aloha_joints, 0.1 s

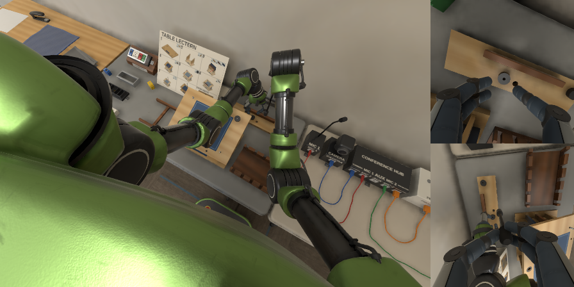R joints -32 33 90 -20 -87 -154, 617 65 1047, 1 0 -100, -100 0 -1, 6, tips 0 -11 143, 12 12 145, -12 13 146. L joints -2 33 52 39 -75 100, 675 130 823, 0 0 -100, 27 -96 0, 32, tips 0 25 145, 12 -24 146, -12 -24 147. Torso joints 669. Base. Camera 87 30 1652, 35 20 -91, 50 -87 0
[-0.041, 0.579, 0.899, 0.685, -1.301, 1.751, 0.26, 0.000, 0.025, 0.145, 0.012, -0.024, 0.146, -0.012, -0.024, 0.147, -0.555, 0.573, 1.576, -0.353, -1.524, -2.680, 0.05, 0.000, -0.011, 0.143, 0.012, 0.012, 0.145, -0.012, 0.013, 0.146, 0.669, 0.000, 0.000, 0.000]

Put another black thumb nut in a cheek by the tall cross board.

[-0.050, 0.598, 0.806, 0.702, -1.240, 1.702, 0.26, 0.000, 0.025, 0.145, 0.012, -0.024, 0.147, -0.012, -0.024, 0.147, -0.557, 0.565, 1.634, -0.353, -1.579, -2.698, 0.00, 0.000, 0.018, 0.124, 0.012, -0.013, 0.132, -0.012, -0.017, 0.130, 0.669, 0.000, 0.000, 0.000]
